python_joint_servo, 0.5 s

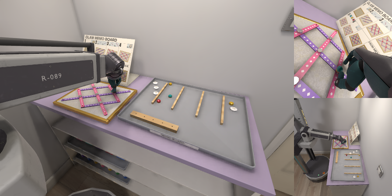R joints -7 75 21 33 -52 -61, 587 157 44, 1 0 -100, 61 79 1, 12, tips 18 26 104, 17 69 106, 6 36 86, -9 31 78, -18 32 70. Torso joints 674. Base. Camera 124 -349 458, 69 42 -58, 51 -86 -1
arm.servo_j([-0.122, 1.309, 0.021, 0.578, -0.901, -1.062])
arm.gripper.move(0.012)
arm.move_thumb(0.018, 0.026, 0.104)
arm.move_index(0.017, 0.069, 0.106)
arm.move_middle(0.006, 0.036, 0.086)
arm.move_ring(-0.009, 0.031, 0.078)
arm.move_little(-0.018, 0.032, 0.070)
torso.move(0.674)
base.move(0.000, 0.000, 0.000)

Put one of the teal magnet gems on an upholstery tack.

arm.servo_j([-0.123, 1.315, 0.019, 0.575, -0.906, -1.057])
arm.gripper.move(0.002)
arm.move_thumb(0.018, 0.032, 0.104)
arm.move_index(0.018, 0.060, 0.104)
arm.move_ring(-0.009, 0.032, 0.077)
